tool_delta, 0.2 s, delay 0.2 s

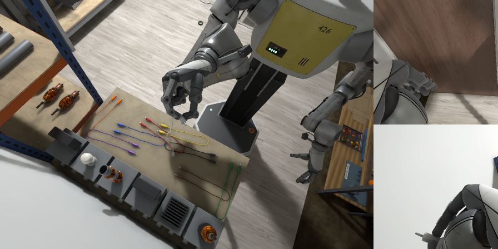R 16 375 174, -7 41 -91, -88 -46 -14, 0, tips 18 40 122, 19 62 123, 7 48 68, -11 47 60. L 596 872 166, -21 98 -2, -11 0 99, 104, tips 9 10 133, 25 -112 135, 7 -113 135, -11 -113 131. Base. Camera 1720, 7 92 39, 100 -8 0

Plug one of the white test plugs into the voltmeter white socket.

R500500500t496520491i504481489m500499500r500499500 L500500500 B500500500
